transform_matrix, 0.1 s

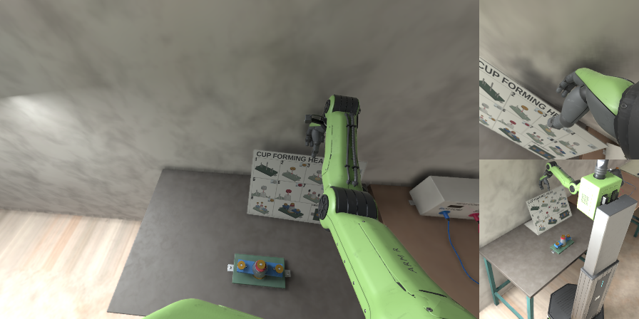R 676 -113 299, -27 -5 -96, 95 16 -28, 60, tips 15 9 125, 24 85 125, 6 83 126, -10 40 66. Base. Camera 123 18 868, 60 15 -78, 25 -97 0
matrix: -0.164 0.948 -0.273 0.676 0.986 0.157 -0.047 -0.113 -0.002 -0.277 -0.961 0.299; gripper: 0.060; thumb: 0.015 0.009 0.125; index: 0.024 0.085 0.125; middle: 0.006 0.083 0.126; ring: -0.010 0.040 0.066
base: 0.000 0.000 0.000

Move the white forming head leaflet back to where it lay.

matrix: -0.146 0.976 -0.158 0.676 0.989 0.144 -0.027 -0.112 -0.004 -0.161 -0.987 0.307; gripper: 0.065; thumb: 0.015 0.007 0.125; index: 0.024 0.086 0.125; middle: 0.006 0.088 0.126; ring: -0.010 0.040 0.065
